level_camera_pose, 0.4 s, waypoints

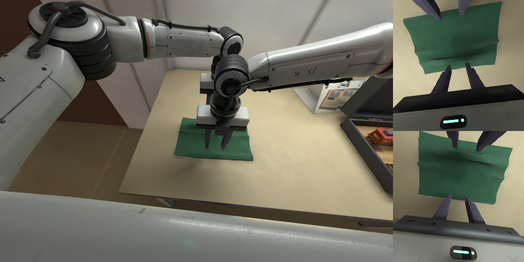R 65 401 228, 0 100 0, 100 0 -7, 44. L 76 400 372, 0 100 0, -100 -1 7, 45. Base. Head 6 54. Camera 1267, 0 81 58, 100 0 0
R516600307500600500600500493044 L519600343500600500400499507045 B500500500 E500500

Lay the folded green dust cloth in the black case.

R516610307500600500600500491044 L519609338500600500400500509045
